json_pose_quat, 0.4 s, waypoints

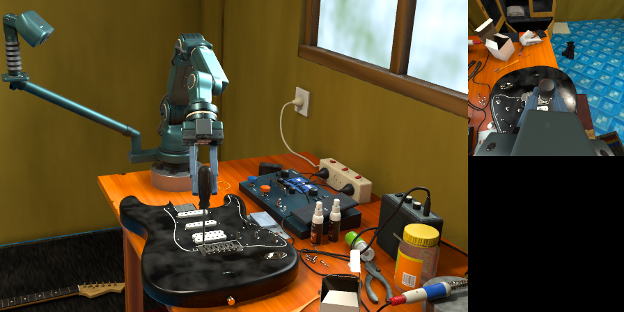R 455 -94 896, 62 -18 -76, -27 -96 0, 26. Camera 1474 -485 1359, -86 38 -34, 40 92 3
{"arm": {"position": [0.455, -0.094, 0.896], "rotation": [0.049, 0.931, -0.128, 0.340], "gripper": 0.026}}

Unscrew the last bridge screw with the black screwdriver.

{"arm": {"position": [0.457, -0.093, 0.896], "rotation": [0.123, 0.878, -0.334, 0.321], "gripper": 0.000}}
